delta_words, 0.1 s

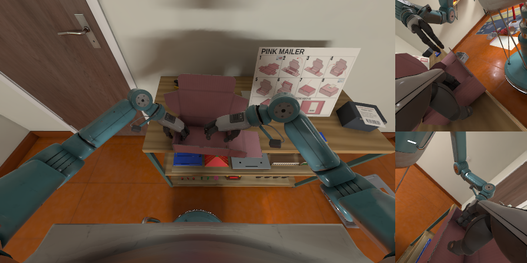R 73 422 256, -23 97 6, -97 -23 10, 50, tips 15 15 124, 21 79 126, 4 80 125. L -92 507 311, -3 100 1, -99 -3 10, 34, tips 15 -22 125, 21 -71 125, 4 -71 125. Base. Head 0 56. Camera 1299, 0 83 56, 100 0 0

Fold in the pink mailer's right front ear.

R right 48 down 6 near 22 tipaway 3 tipright 4t500500500i500500500m500500500 L right 0 open 1t500500500i500500500m500500499 B500500500 E500500
